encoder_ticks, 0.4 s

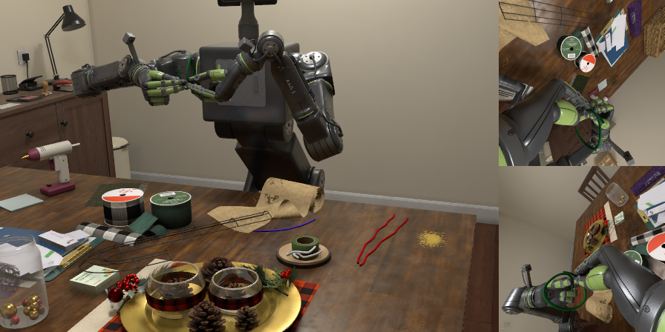R joints 80 57 -69 125 -114 28 -48, 454 -20 335, -2 100 -1, 94 2 -33, 0, tips 15 37 126, 23 51 126, 8 51 127, -10 41 60, -21 40 54. L joints 58 19 -17 112 83 -99 150, 445 17 334, 1 -100 1, -30 0 96, 0, tips 15 -37 126, 24 -51 126, 7 -51 127, -10 -41 59, -22 -41 54. Torso joints 317. Camera 1802 731 580, -88 -37 -29, -38 93 -3
2962,2691,1258,3474,752,2364,1499,0,15,37,126,23,51,126,8,51,127,-10,41,60,-21,40,54,2708,2269,1855,3325,2993,921,3758,0,15,-37,126,24,-51,126,7,-51,127,-10,-41,59,-22,-41,54,317

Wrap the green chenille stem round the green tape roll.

2626,2574,1535,3543,232,2424,1474,0,16,49,123,23,48,125,6,45,125,-10,41,60,-21,40,54,2794,2323,1734,3143,3243,918,3752,0,15,-48,123,23,-47,125,6,-45,124,-11,-42,59,-21,-40,54,318
